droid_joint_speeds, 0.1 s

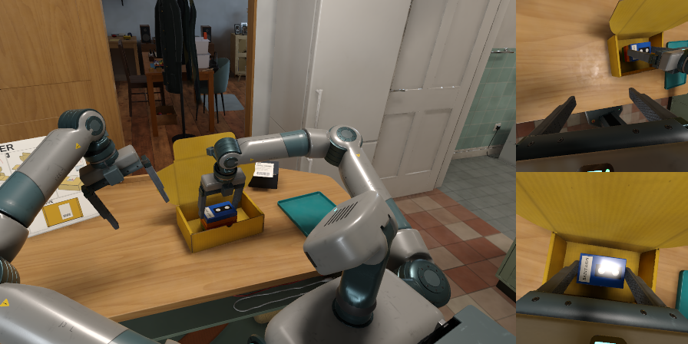R joints 115 18 -99 96 -85 83 -100, 653 -28 971, 31 -2 -95, -6 -100 0, 107. L joints 117 46 -83 91 -56 100 -131, 570 231 1110, -2 -34 -94, -8 -94 34, 128. Torso joints 542. Base. Camera -177 358 1631, 73 -47 -49, -52 -85 5

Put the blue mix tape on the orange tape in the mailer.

[0.01, 0.00, 0.01, -0.02, 0.02, 0.02, -0.03, 0.05, 0.00, -0.06, -0.05, -0.12, 0.03, 0.00, 0.22, 0.00, -0.001, 0.000, 0.000, 0.00]
